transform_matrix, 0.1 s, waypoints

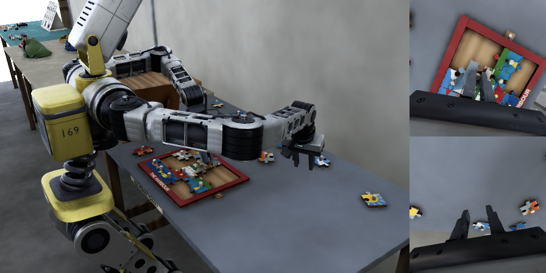R 532 -350 880, 31 18 -94, -48 88 1, 34. L 327 -124 869, 6 -25 -97, -97 -23 0, 10. Base. Camera -244 -1065 1486, 46 77 -44, 85 -53 -4
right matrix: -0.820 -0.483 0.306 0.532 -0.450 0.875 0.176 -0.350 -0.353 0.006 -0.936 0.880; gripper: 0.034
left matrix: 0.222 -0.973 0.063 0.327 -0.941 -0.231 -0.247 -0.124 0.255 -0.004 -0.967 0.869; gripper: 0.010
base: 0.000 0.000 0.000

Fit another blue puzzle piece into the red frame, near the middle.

right matrix: -0.901 -0.137 0.411 0.577 -0.123 0.991 0.061 -0.422 -0.416 0.004 -0.910 0.880
left matrix: 0.174 -0.984 0.047 0.315 -0.950 -0.181 -0.256 -0.132 0.261 0.000 -0.965 0.845; gripper: 0.000
base: -0.001 0.000 0.000
